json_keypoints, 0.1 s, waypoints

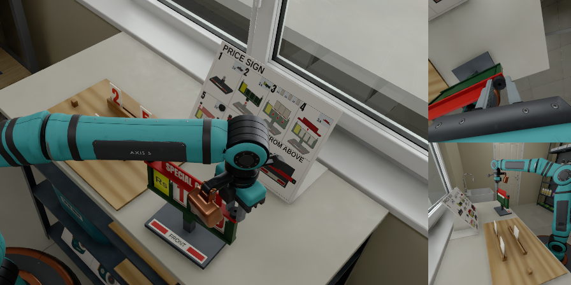R 481 -524 1077, 0 0 -100, -18 -98 0, 26. Camera -49 -855 1954, 54 42 -73, 66 -75 6
{"arm": {"points": [481.2, -524.4, 1197.4, 485.4, -501.6, 1077.5, 477.2, -546.6, 1077.4]}}

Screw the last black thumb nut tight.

{"arm": {"points": [480.8, -524.4, 1197.5, 486.4, -515.7, 1077.5, 475.2, -532.3, 1077.4]}}
